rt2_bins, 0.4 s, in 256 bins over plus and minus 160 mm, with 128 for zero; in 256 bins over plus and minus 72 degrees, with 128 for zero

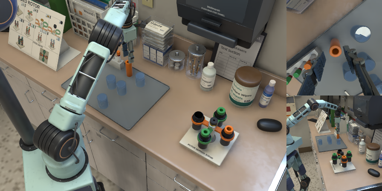R 408 496 135, 0 0 -100, 18 -98 0, 47. Base. Camera 145 -570 1077, 20 63 -75, 94 -33 -3

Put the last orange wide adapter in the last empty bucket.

0 127 126 110 128 128 128 168 128 128 128
